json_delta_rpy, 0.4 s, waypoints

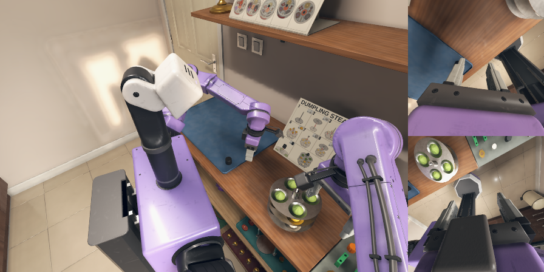R 369 -209 398, 0 0 -100, 0 -100 0, 94. L 394 188 191, -7 6 -100, -67 -75 0, 50. Base. Camera 70 -373 863, 17 73 -66, 94 -31 -10

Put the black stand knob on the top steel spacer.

{"right": {"position": {"x": -0.1, "y": -0.4, "z": 0.0}, "rotation": {"roll": -0.1, "pitch": 0.0, "yaw": 0.0}}, "left": {"position": {"x": -44.1, "y": 137.5, "z": -114.8}, "rotation": {"roll": -3.5, "pitch": -4.2, "yaw": -6.1}}}
